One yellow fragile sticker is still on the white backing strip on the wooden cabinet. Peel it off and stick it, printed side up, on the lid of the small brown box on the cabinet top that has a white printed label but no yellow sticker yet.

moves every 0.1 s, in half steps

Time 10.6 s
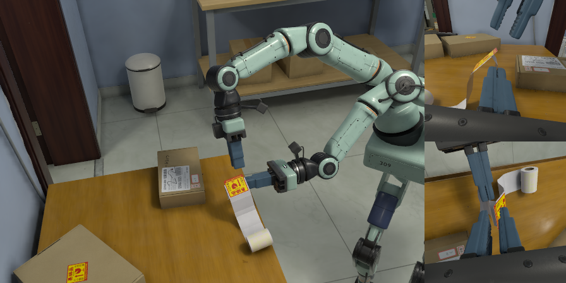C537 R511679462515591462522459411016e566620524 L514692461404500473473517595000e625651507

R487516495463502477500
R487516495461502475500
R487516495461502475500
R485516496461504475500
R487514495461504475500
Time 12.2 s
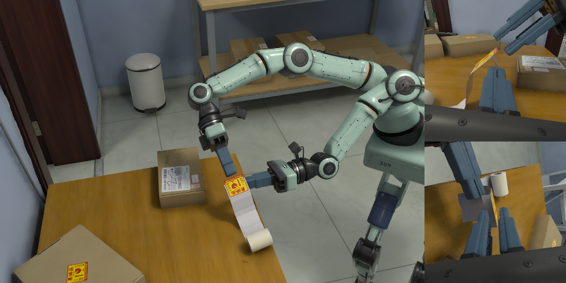C537 R507684460534562429505424436016e555638531 L514692461404500473473517595000e625651507

R507514486
R505510489
R503506493
hold
R502500499500500500491
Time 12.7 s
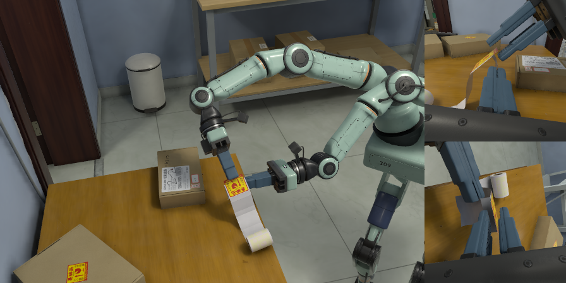C537 R508686458534562429505424436016e555638531 L514692461404500473473517595000e625651507

R500500500
hold
hold
hold
R500500500500500500495
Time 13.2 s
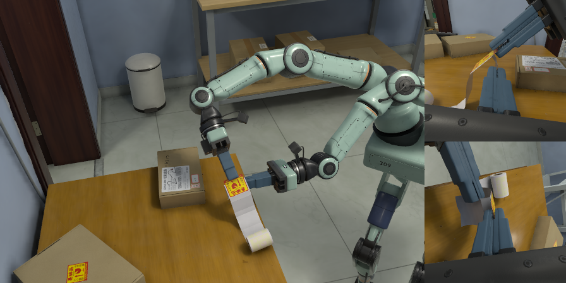C537 R508686458534562429505424436000e555638531 L514692461404500473473517595000e625651507

hold
hold
hold
hold
R502500499
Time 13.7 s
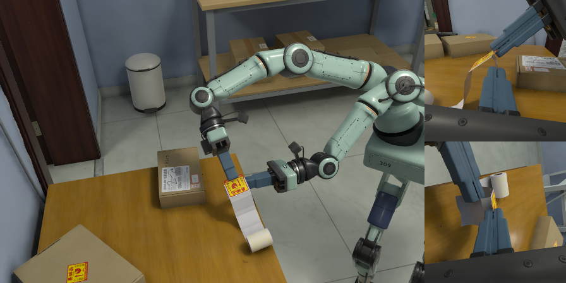C537 R508686458534562429505424436000e555638531 L514692461404500473473517595000e625651507

R503500501
R506500501
hold
R506498501
R507498503
